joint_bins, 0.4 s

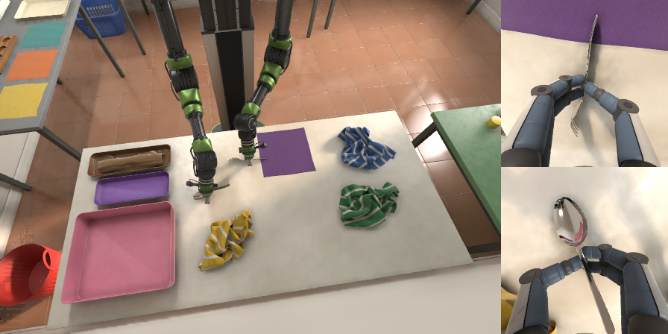R joints -9 17 60 -19 -46 -155, 592 -178 17, -11 -8 -99, -98 15 9, 0, tips 0 -5 129, 12 4 131, -12 4 130. L joints -33 -1 83 -24 -54 -137, 442 26 19, -8 1 -100, 100 2 -8, 0, tips 0 8 144, 12 -8 146, -12 -9 145. Torso joints 765. Base. Camera 994 -20 1057, -44 4 -90, 13 99 -1

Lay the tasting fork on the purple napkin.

128 128 128 128 128 128 1 128 128 128 128 128 128 128 128 128 135 116 148 129 126 122 0 128 128 128 128 128 128 128 128 128 128 128 128 128
